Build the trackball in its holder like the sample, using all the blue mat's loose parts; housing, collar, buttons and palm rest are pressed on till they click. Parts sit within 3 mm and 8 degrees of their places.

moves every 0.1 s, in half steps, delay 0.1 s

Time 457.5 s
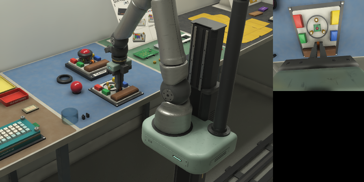C530 R490710618500600500571500570008e527583571

hold
R500502498
R497502497
hold
hold
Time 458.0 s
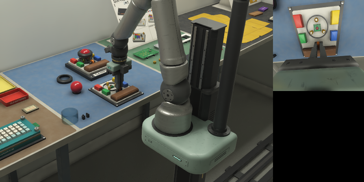C530 R490710618500600500571500570008e527583571

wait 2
R500502500
R502502501
R503502503
hold
R500504500
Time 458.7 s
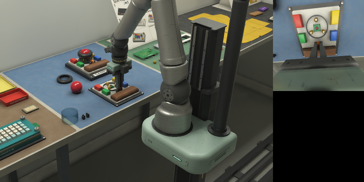C530 R490710618500600500571500570008e527583571

R498504499
hold
hold
hold
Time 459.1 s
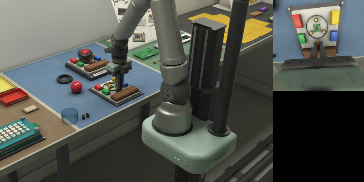C530 R490711618500600500571500570008e526583572

R500500498500500500540
R500500498500500500540
R500500498500500500540
R500500500500500500540
hold
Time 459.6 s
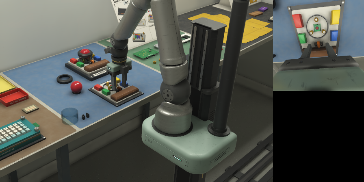C530 R490711618500600500571500570050e526583572

hold
R500496500
R500490500
R498482499
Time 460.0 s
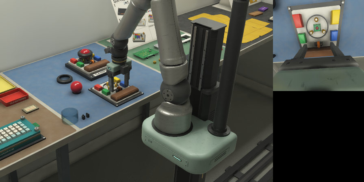C530 R490710618500600500571500570081e526583571

R494474493
R483472481
R471476466
R455486449
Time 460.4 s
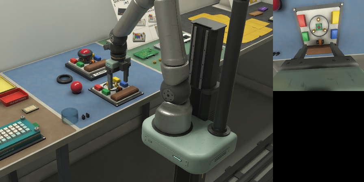C530 R488705616500600500571500570081e530582568

R443494434
R434500423
R431502418
R429502418
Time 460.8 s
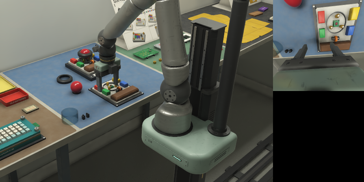C530 R476703602501600500571499570081e529581564

R429502418e472506496
R428502416e468506497
R428504416
R431504420
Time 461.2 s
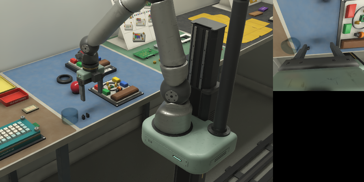C530 R460704583501600500571499570081e522583563

R437502425
R446502437
R457502451
R472500468
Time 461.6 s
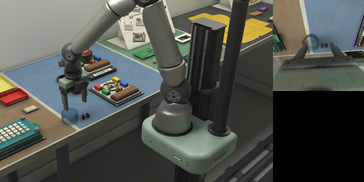C530 R446704567501600500571499570081e513585560

R486500483
R495502495
hold
hold
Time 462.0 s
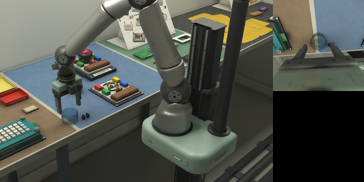C530 R442705562500600500571500570081e510586559

hold
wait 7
R500498502
hold
hold
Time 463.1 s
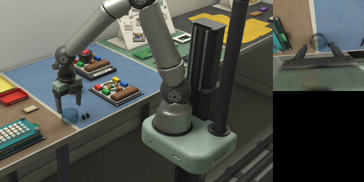C530 R442704562500600500571500570081e510586559

hold
hold
hold
R502502500
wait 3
R498512499
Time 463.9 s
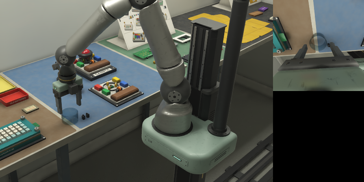C530 R443705562500600500571500570081e510586559

R498524499
R500528498
R500528500
R500520500
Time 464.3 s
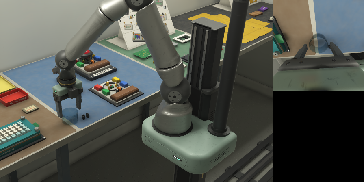C530 R442710562500600500571500570081e507587559

R500512500
R500506500
hold
hold
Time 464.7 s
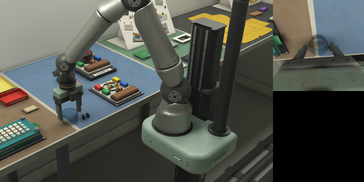C530 R442712562500600500571500570081e505588559

hold
R500500500500500502460
R500500500500500502460
R500500500500500500460
R500500500500500498490
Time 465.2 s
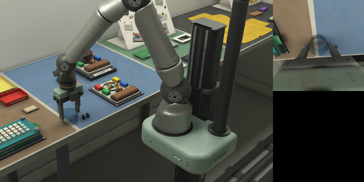C530 R442712562499600500571500570067e506588559

R500496500500500500490
R500488500500500500490
R500476500
R500466502
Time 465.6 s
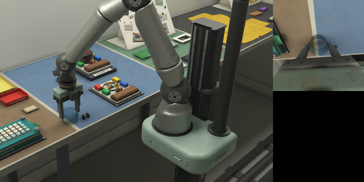C530 R442711562500600500571500570067e506588559

R507462511
R514460523
R525466543
R536474563
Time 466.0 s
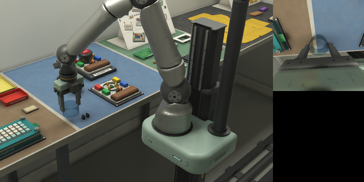C530 R444703565500600500571500570067e513585559

R546484579
R553494590500500500500
R554500594
R554502594
